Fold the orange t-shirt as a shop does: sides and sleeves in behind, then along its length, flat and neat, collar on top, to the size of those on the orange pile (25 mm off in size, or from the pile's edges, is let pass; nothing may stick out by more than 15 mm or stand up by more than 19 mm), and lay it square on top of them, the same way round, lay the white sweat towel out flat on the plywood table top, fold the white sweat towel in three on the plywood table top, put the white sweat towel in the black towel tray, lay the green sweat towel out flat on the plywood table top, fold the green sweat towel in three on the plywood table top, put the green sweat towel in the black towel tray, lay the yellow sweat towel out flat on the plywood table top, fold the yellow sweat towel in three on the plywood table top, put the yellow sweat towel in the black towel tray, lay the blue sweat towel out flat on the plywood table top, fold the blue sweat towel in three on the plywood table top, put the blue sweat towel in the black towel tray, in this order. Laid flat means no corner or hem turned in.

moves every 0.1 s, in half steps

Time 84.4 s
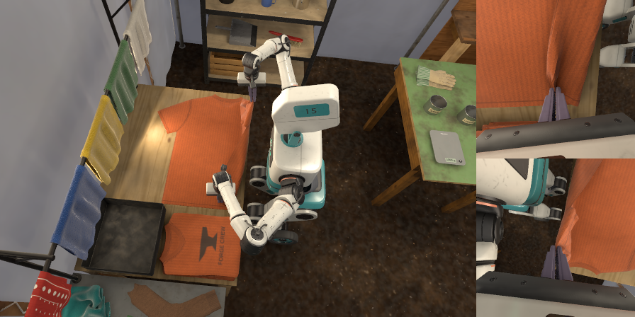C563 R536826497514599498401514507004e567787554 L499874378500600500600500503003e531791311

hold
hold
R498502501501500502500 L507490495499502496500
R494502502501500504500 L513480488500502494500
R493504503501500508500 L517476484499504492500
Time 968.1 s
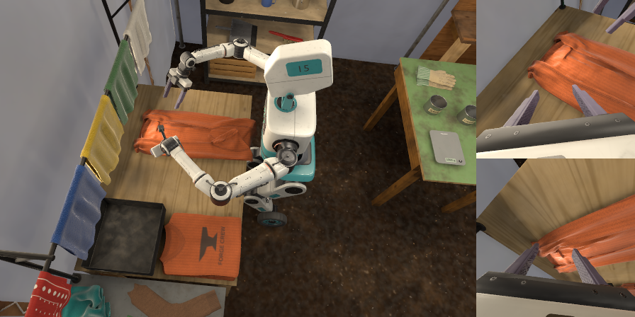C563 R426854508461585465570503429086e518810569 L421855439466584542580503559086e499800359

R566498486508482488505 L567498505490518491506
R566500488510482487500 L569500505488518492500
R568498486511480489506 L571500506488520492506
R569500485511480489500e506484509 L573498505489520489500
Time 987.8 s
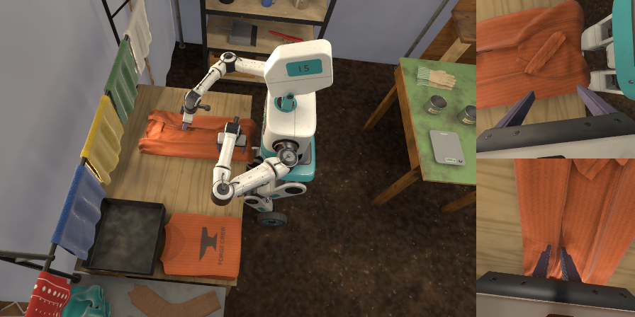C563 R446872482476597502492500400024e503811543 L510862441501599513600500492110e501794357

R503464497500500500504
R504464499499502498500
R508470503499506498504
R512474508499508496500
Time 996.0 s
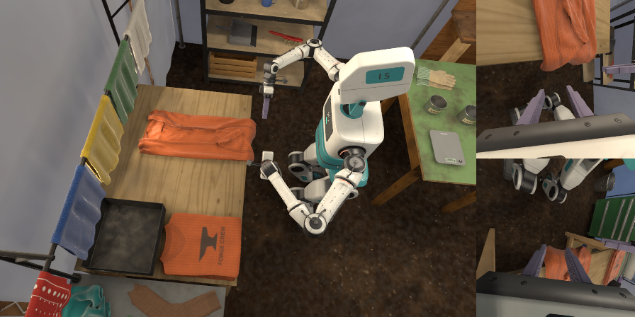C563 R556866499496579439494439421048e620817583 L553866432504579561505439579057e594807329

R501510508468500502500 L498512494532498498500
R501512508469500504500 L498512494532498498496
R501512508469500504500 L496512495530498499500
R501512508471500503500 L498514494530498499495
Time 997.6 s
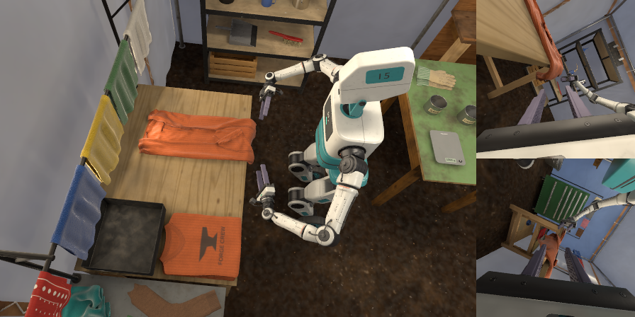C563 R555878506481510402527405485048e636840577 L550879426487511599528405514052e613831327

R495512504491504521500e510544472 L495512498513494521500
R495510504494506522500e513538473 L495512498511492522500
R497508503496506523500e513536473 L495512498509492522500
R497508503496506521500e510536472 L495510498508492520500
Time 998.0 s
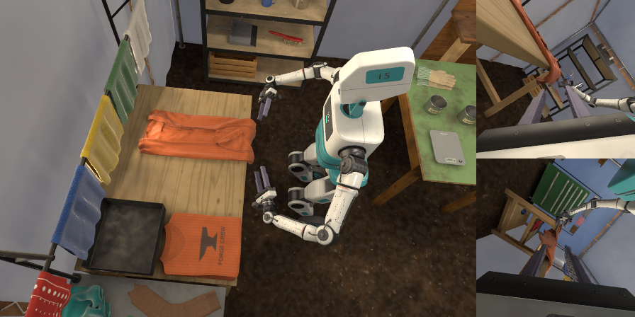C563 R554880507477501403543410489048e639849571 L549881425481500598542410508052e616838329

R494508502497504520500e507534469 L495510498508492520500
R494508502497504520500e504532468 L495510498508494520500
R494508502497506520500 L496510500507494519500
R494506502495506519500 L496508500507492519500
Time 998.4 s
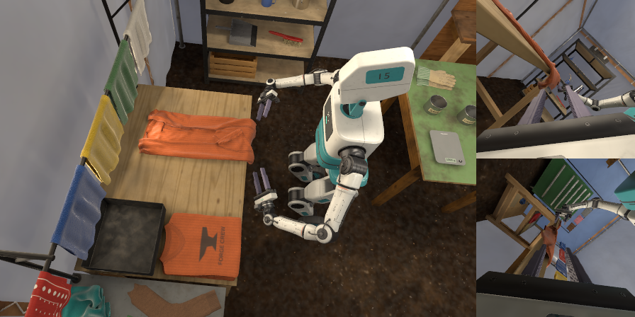C563 R553882508473495404556418489048e640856565 L548883425477491597555417505052e617844333

R494504502497504519500 L496508500507492519500
R493504503497504519500 L493508499507494519500
R492506501497504519500 L493508499507494517500
R494506500496504517500 L496508500507494517500
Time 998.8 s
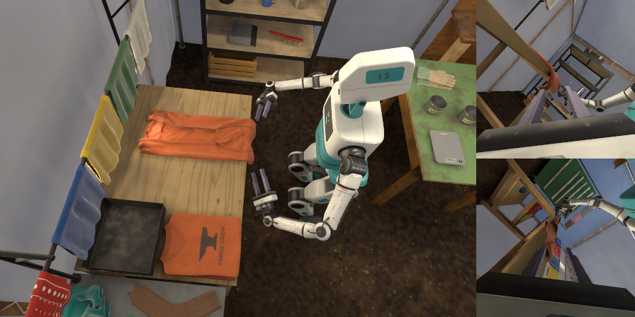C563 R552883508472488405566426489048e638859561 L546885425474482595566425504052e618850338

R496504501498504516500 L496506500506494515500
R494504502498506516500 L496506500506494515500
R494504500498504516500 L494506500506496515500
R494502500497504514500 L496506501506496515500
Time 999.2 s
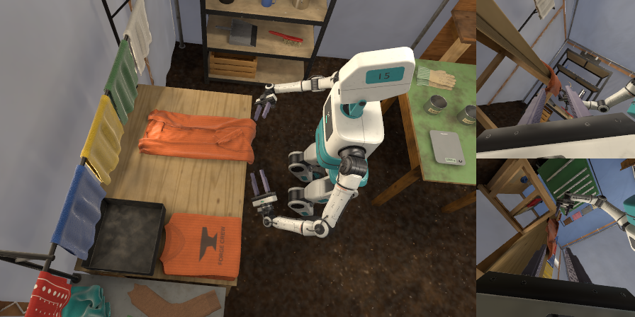C563 R551884508470483406575435488048e636861557 L545887424472474593574433503052e618855343

R494502500497504514500 L494504500505494513500
R496502501498504512500 L496504500504496511500
R497502499499502507500 L497504499503498507500
L498502501
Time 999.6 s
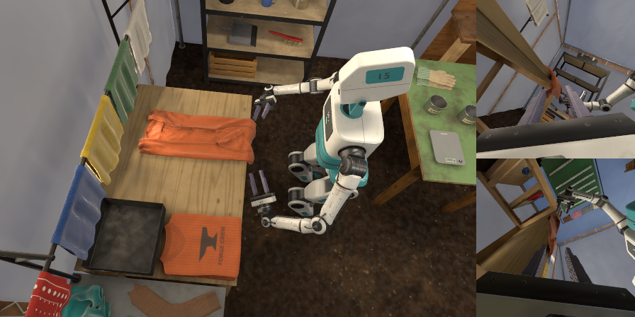C563 R550884509469479407580441487048e634863555 L544887424472469591579439504052e617858347

R500500500 L501500502
hold
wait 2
R498500501
hold
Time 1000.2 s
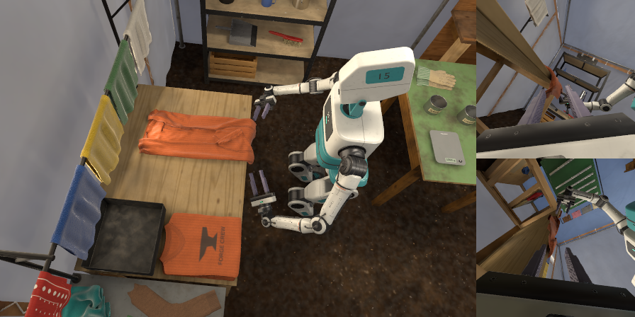C563 R550884509470479407580441488048e634863555 L544887425472469591579439504052e617858347

R498500501
hold
hold
hold
R499500496 L497498503
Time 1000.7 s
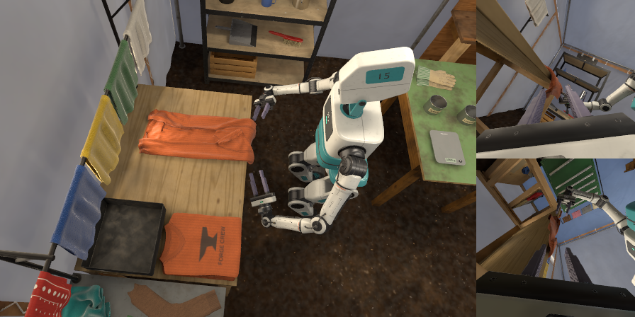C563 R549884509470479407580441488048e633862555 L544887425472469591579439504052e617858347

R496498491 L493496509
R492498486 L493494514
R492498486 L493494516
R491496484 L492494518
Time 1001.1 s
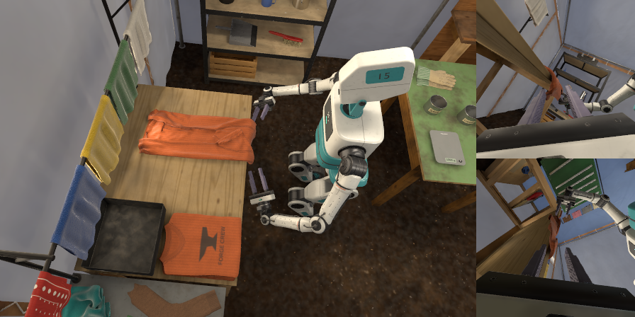C563 R548884506470479407580441488048e633863554 L543886428472469591579439503052e616858348

R493496481 L492494518
R492496480 L492492518
R494498481 L493492520
R494496479 L496492521
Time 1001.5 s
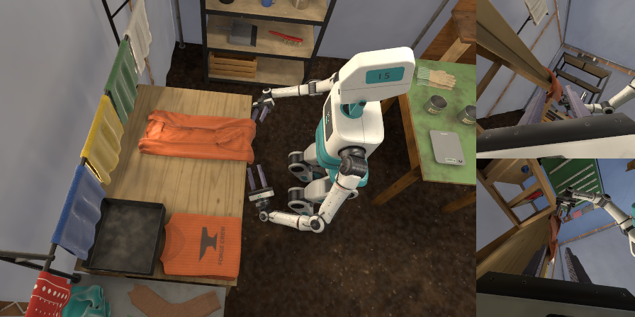C563 R546883502470479407580441488048e633864552 L541885432472469591579439503052e615859349

R495496476 L496492523
R497494475 L498492522
R497494475 L498492522
R497494475501500502500e503500501 L498492522
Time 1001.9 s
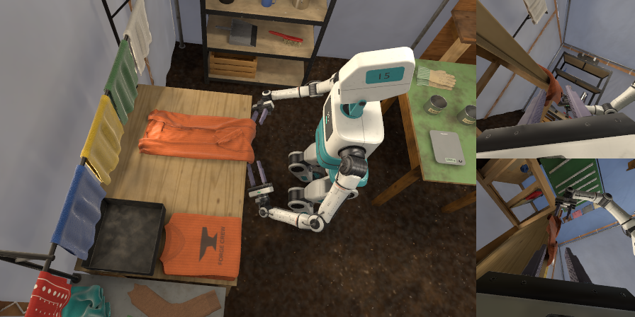C563 R545882496470478407580441488048e634865551 L541883437472469591579439503052e615860350

R496494474 L498492522
R497492475 L501492523
R499494477 L501492523
R500496478 L503492523
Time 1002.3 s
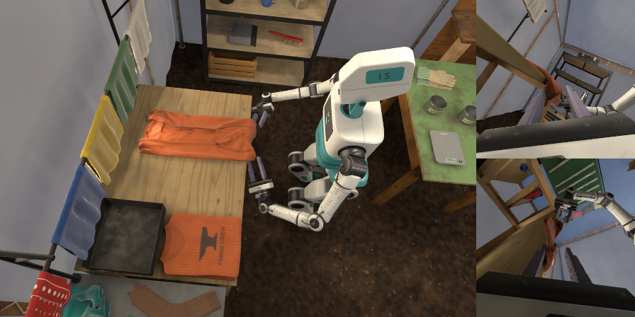C563 R545881491470479407580441487048e634865550 L541881442472469591579439503052e615860351

R498496479 L502492521
R498494479 L502492521
R498496479 L502494521e496498500
R501496482 L503494518
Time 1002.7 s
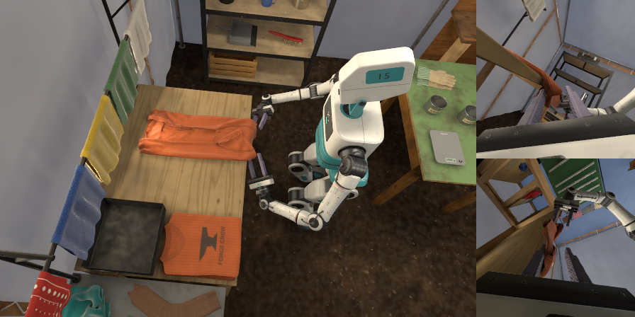C563 R544880486470479407580441488048e635866549 L541879446472469591579439504052e615861352

R500496485 L502494514
R499496487 L503496514
R499498487 L503496514
hold
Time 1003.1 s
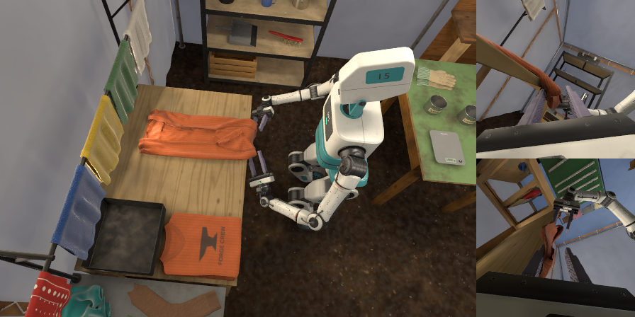C563 R544879484470479407580441488048e635867548 L542879449472469591579439504052e614861352

R501500497
L500500500
hold
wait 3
L500502494
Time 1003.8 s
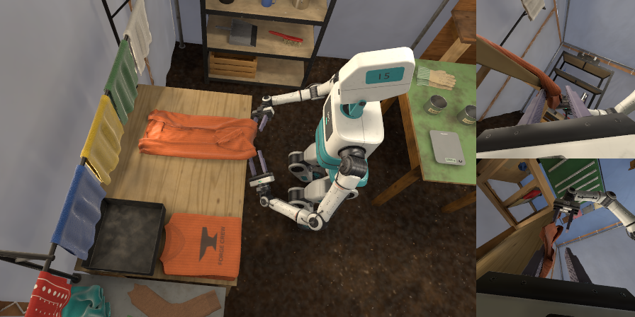C563 R545879483470479407580441487048e635867548 L542878449472469591579439504052e614861352

L500502489
L500504485
L500504483
L501504480
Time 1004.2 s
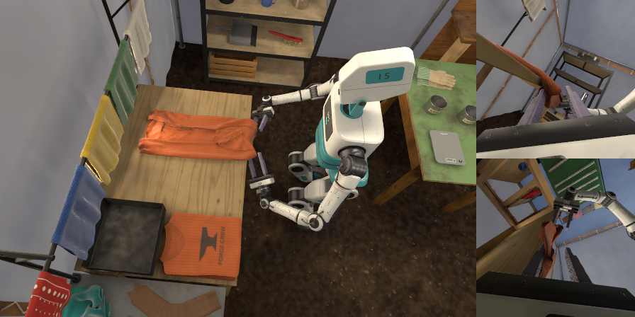C563 R545879483470479407580441487048e635867548 L542879446472469591579439504052e615860351

L501504480
L501506480
L500506478
L501508476
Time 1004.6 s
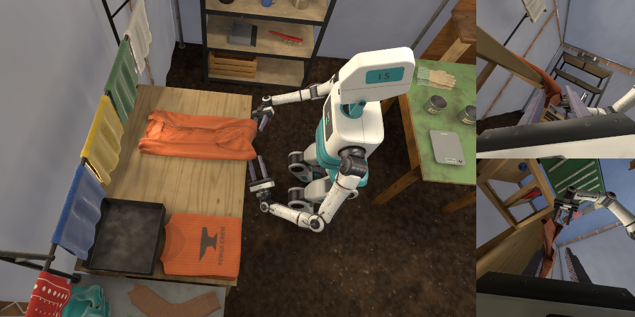C563 R545879483470479407580441487048e635867548 L542880442472469591579439504052e615860350

L501508476
L503506475
L503506475
L503508475
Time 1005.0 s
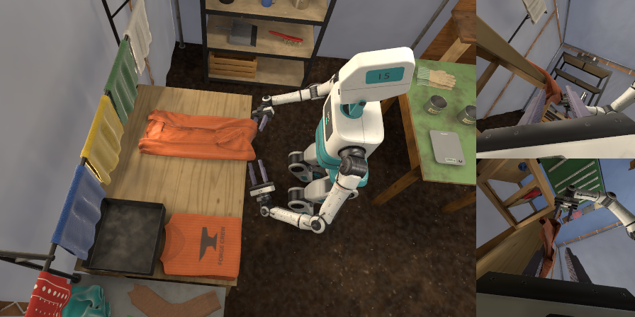C563 R545879483470479407580441487048e635867548 L543882436472469591579439504052e616859348

L501510476
L502508478
L500508478
L500510478
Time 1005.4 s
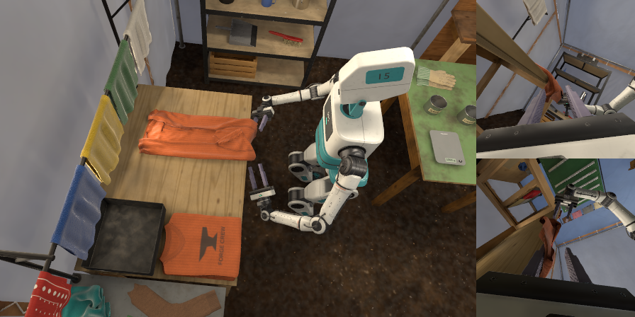C563 R545879483470479407580441487048e635867548 L543884431472469591579439504052e617858347

L499508481
L500508483
L498508486
L499508487
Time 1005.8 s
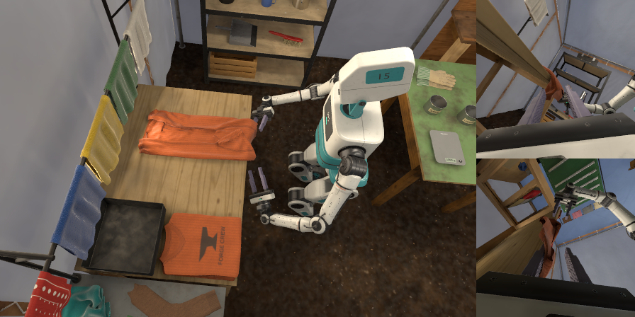C563 R545879483470479407580441487048e635867548 L543886427472469591579439504052e616858348

L500506489
hold
L499500498
hold
hold
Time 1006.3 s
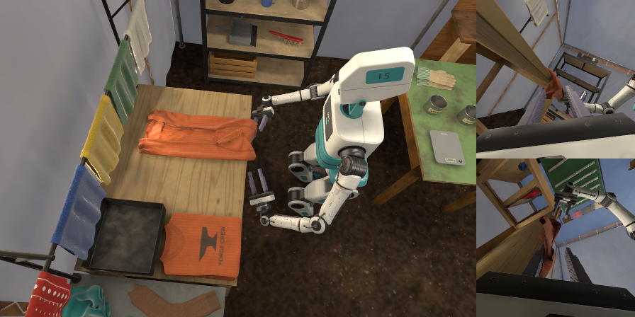C563 R545879483470479407580441487048e635867548 L543886426472469591579439504052e616858348

L497504503500500500507
L494510507500500500519
L491512510
L492512512499500498528
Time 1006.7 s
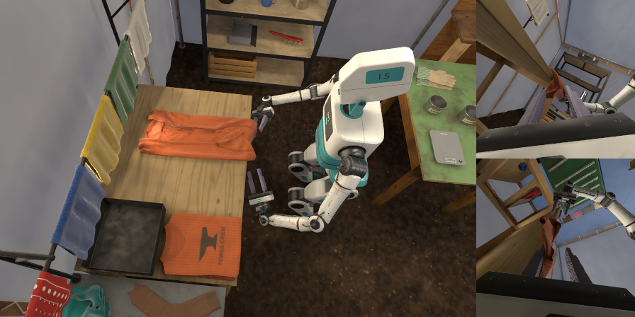C563 R545879483470479407580441487048e635867548 L541888427472469591579439503060e615859350

L492512512
L493512509
hold
hold
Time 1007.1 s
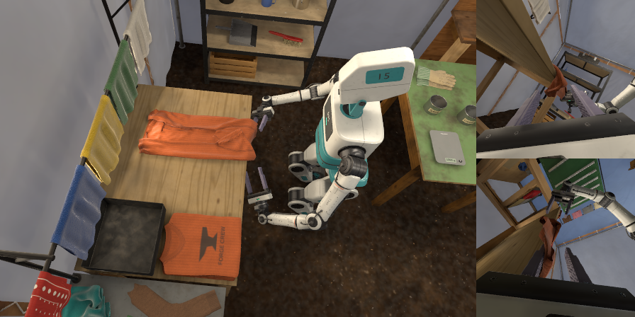C563 R545879483470479407580441487048e635867548 L540890429472469591579439503080e613861353

hold
L497500503500498500504
L495498509501500502508
L493496516501500502500
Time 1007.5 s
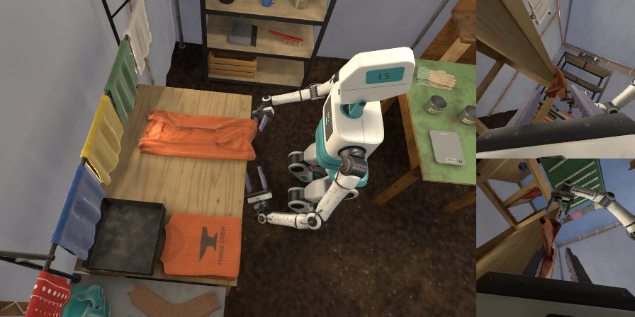C563 R545879483470479407580441487048e635867548 L539890430472469591579439504085e613861353

L493498516500500500513
L494498517
L494496517500500500506
L495496519
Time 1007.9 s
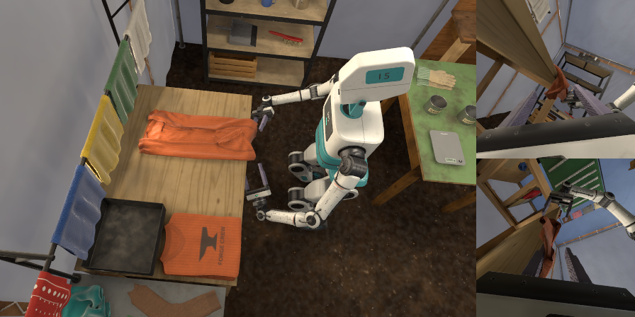C563 R545879483470479407580441487048e635867548 L538889434472469591579439504099e612861355

L495496519
L494494522
L494494522
L494492522
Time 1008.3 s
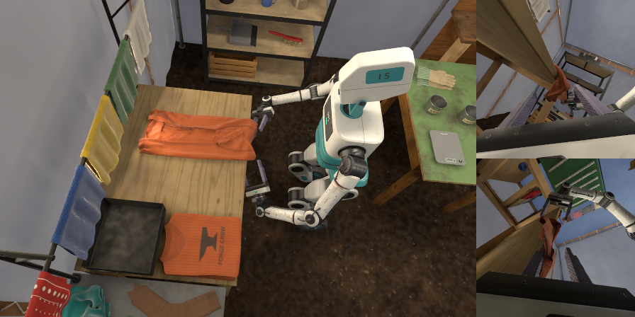C563 R545879483470479407580441487048e635867548 L537888439472469591579439503099e611862357

L495492524500500500503
L495492524
L497492525e494498502
L495492526e495496504
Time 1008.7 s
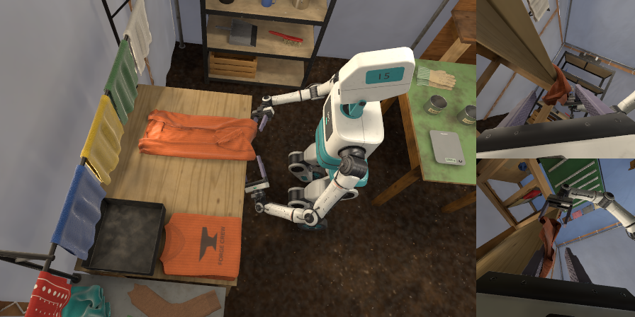C563 R545879483470479407580441487048e635867548 L536886444472469591579439503102e610862358

L496492527e496500506
L497490529e497502508
L496492527500500500496
L497494520
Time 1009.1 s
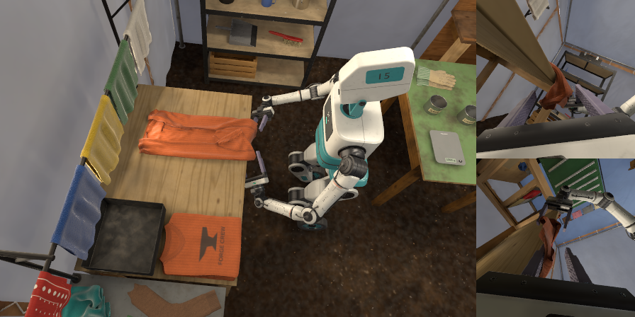C563 R545879483470479407580441487048e635867548 L535884450472469591579439504102e609863360

L501494513500500500481
L510494504
L517496500500500500468
L521496498
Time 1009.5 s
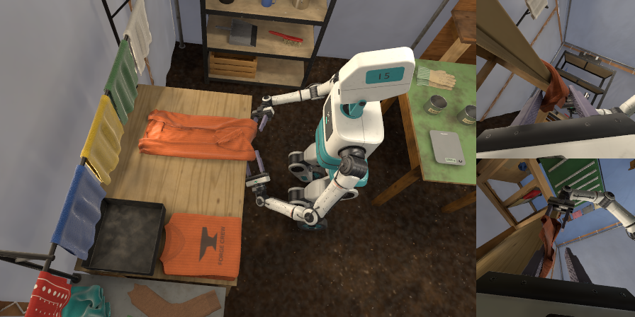C563 R545879483470479407580441487048e635867548 L537883451472469591579439504068e610863359

L521496498500500500490
L519492499500500500488
L516492498500500500487
L512492497
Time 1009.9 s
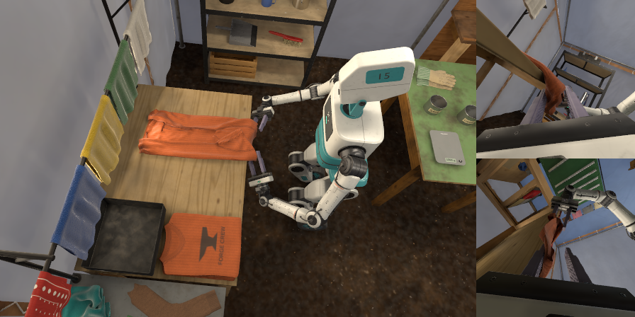C563 R545879483470479407580441487048e635867548 L541882451472469591579439504045e614863356

L510492498
hold
hold
L501500502
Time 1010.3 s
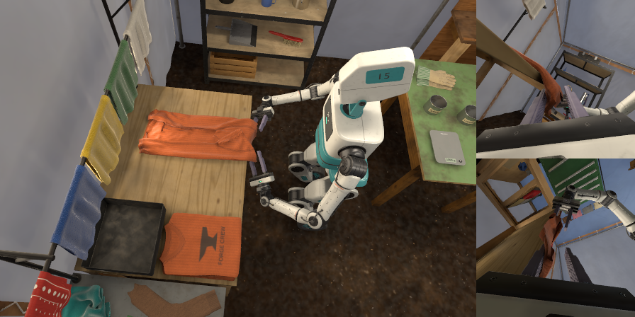C563 R545879483470479407580441487048e635867548 L542881451472469591579439504045e615862354

hold
hold
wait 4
R498500501502500499494 L500500500500500500495
R498500501502500499487 L500500500500500500488
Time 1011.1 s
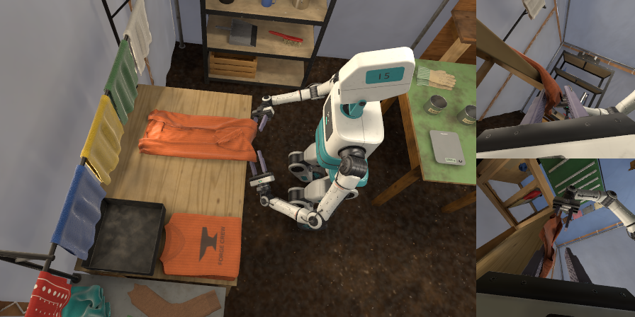C563 R544879483470479407580441487048e635867548 L542881451472469591579439504045e615862354

R496500500 L499500503
R496502500499500498481 L499502503500500500486
R496502500 L499502503
R497502499500500500492 L498502501500500500490
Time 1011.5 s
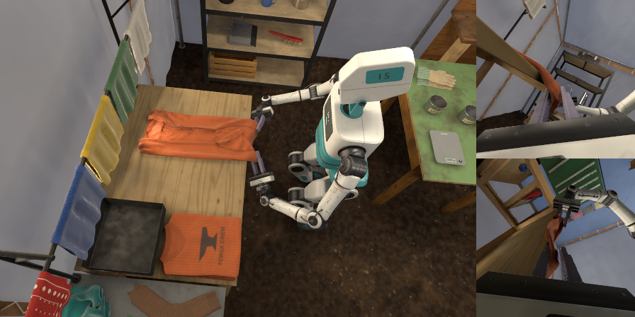C563 R543879483470479407579441487018e635867548 L542881451472469591579439504016e615862355

R496502500 L496500501500500500490
R496502500500500500492 L496500501500500500495
R496502500 L496502501
R496504500500500500497 L496502501500500500496
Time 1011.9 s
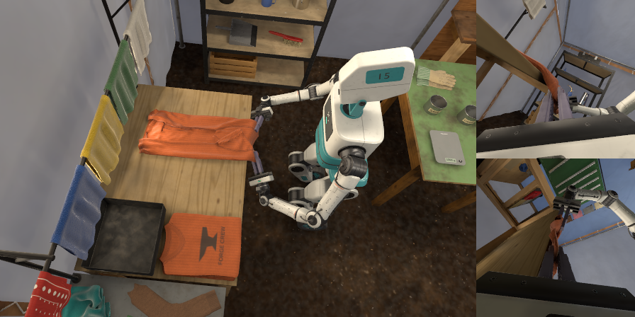C563 R543880483470479407580441487005e634867547 L541881452472469591579439504004e614863355

R496502500 L496502501
R497502499
R497502499 L498500501
L496500501
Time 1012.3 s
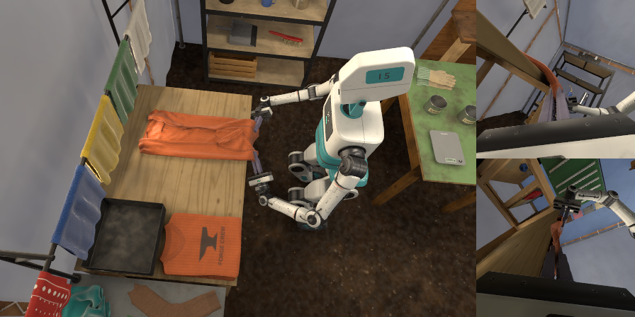C563 R542880483470479407580441487005e633867547 L541882452472469591579439504005e613863356

R498500501
hold
hold
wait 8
R502496499500500494500 L501496497500500494500
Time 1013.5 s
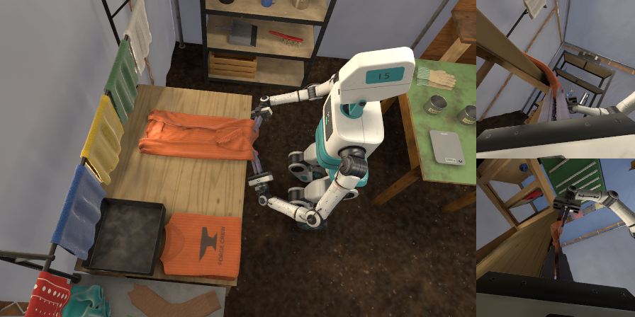C563 R542880483470480407579440487005e632867547 L540881452472469591579439504005e613863356

R506492498498500486500 L504492499499500487500
R506490500497500482500 L507488497500502483500
R506490500498500479500 L507488497500502478500
R508488499497500477500 L507486497499502477500
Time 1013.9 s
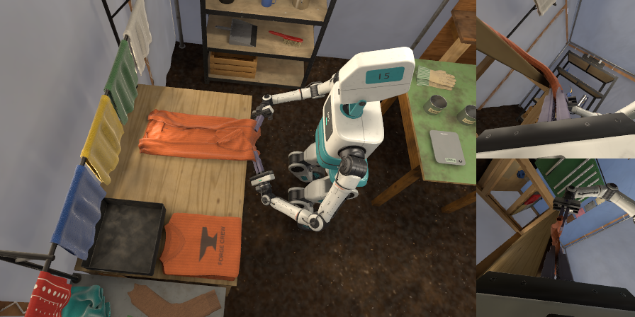C563 R543878483467483407570429488005e636866550 L542879451468474591569428503005e615861351

R508486499497500475500e519486527 L507486497501502476500
R507486501498500473500 L507484497500502474500
R507486501497498471500 L507484497500502472500
R508486499497498471500 L509484496500502472500
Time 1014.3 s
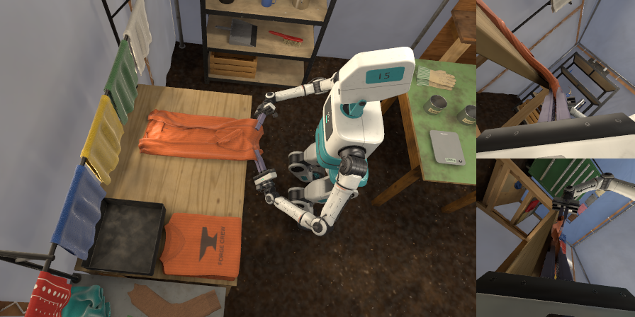C563 R545875483464488407554416490005e640863556 L543876451465480592554416503005e617856345

R506484500497500471500 L507484497500500472500
R504484500497500471500 L506484498499500470500
R504486500495500472500 L506484498499500470500
R504488500496500474500 L505484496500500472500
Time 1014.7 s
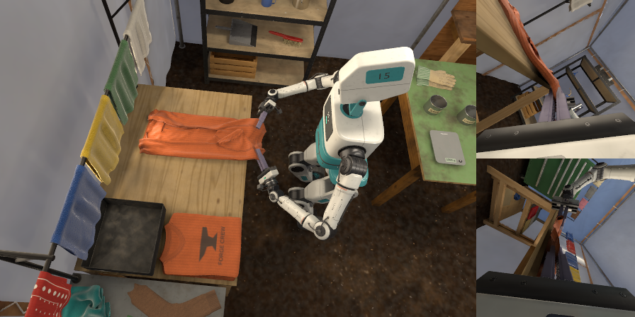C563 R546872483462494408534406492005e642859561 L545872450462489592534406503005e618851338

R506488500497498475500 L506486498498502475500
R504488500497498477500 L504486499499502477500
R503488501498500479500 L501488497501500480500
R503490501499500481500 L504490499500500483500
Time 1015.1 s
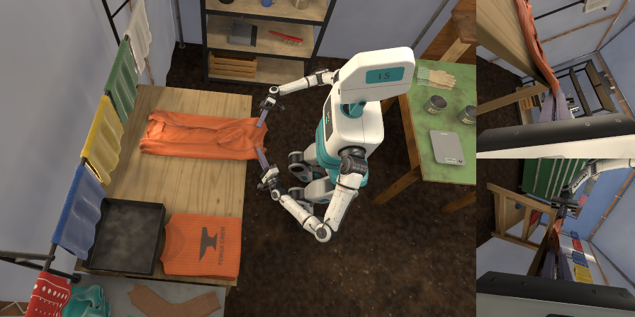C563 R547869483462499408518402494005e643855566 L546870450461496592518402503005e617845334

R503492501498500484500e496480521 L504492499498500486500
Re494486513 L502494499498500490500
hold
R500500500500500500500
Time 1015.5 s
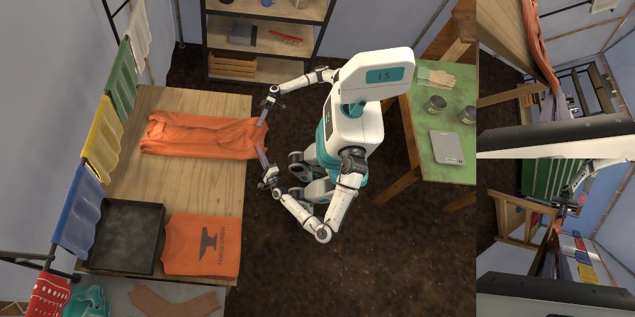C563 R547869483462500408512401495005e642852569 L546868449461500592512401504005e616843332

R500500500
hold
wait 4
R500494500500500494500 L499496498500500494500
R502490499499500487500 L501490497501500487500
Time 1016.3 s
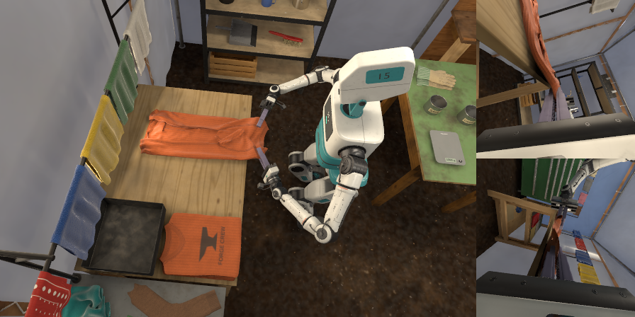C563 R547868483462501408510401495005e642851569 L546868449461500592510401504005e616842332

R504486500500500483500 L503486497500500485500
R506484498499500481500 L503486497500500483500
R504482499498500479500 L503484497499500481500
R504482500498500479500 L503482497500500478500
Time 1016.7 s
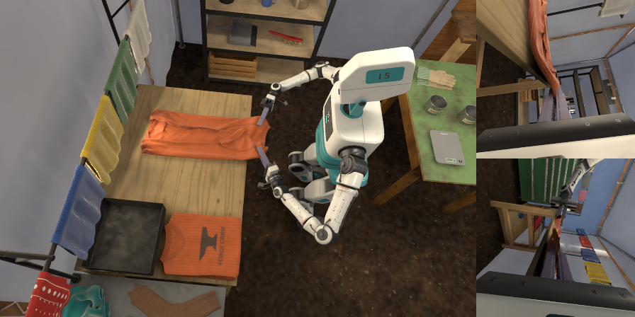C563 R547865483462506408496400495005e641847573 L546865449461505592497400504005e615837329

R506480500497500477500 L505478496499500477500
R506476498497500475500 L505476496499500477500
R506474498497500475500 L506474498498500475500
R506474500497500475500 L506474498498502475500
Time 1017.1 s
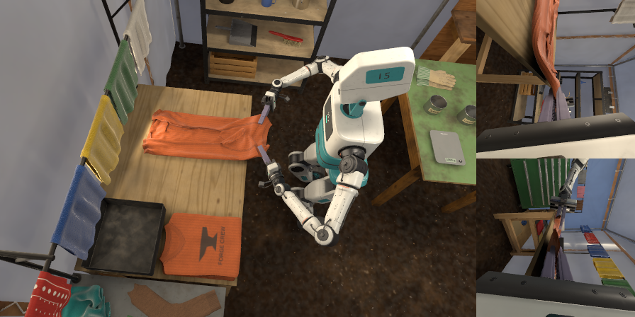C563 R549860483463510408478402497005e640840578 L547860448463513592479402505004e611828326

R506470500496500474500 L505470496498502475500
R507468497498500473500 L505468496498500475500
R507464497498498473500 L507466495498500473500
R508462499498498475500 L509464496498500473500
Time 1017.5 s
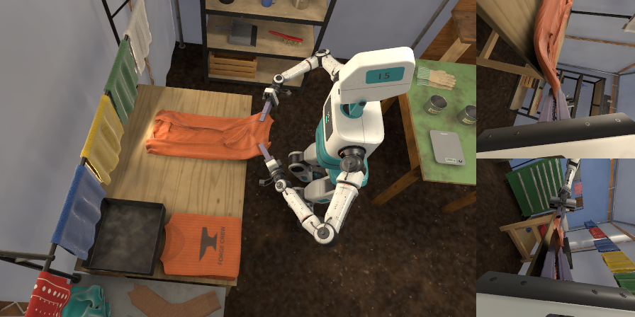C563 R550853482466516407459409499005e637832582 L549853447466521592460408506004e607815323

R508462499498500475500 L507460497498500475500
R509460496498500475500 L507458497498500475500
R509460496498500473500 L507458497498500473500
R509458496498500473500 L507458497498502473500
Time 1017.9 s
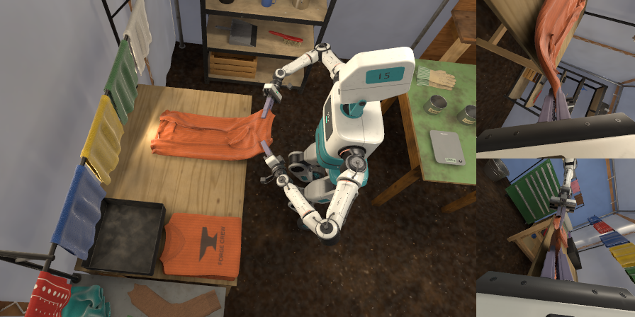C563 R552845482470521407442418500005e635824585 L551844446471528591443418507004e604799323

R507458497497500477500 L507458497499502477500
R507460497498500479500 L507460497498500479500e501440508
R507460497498500484500 L507460497497500482500
R507460497498500486500 L506460498498500486500
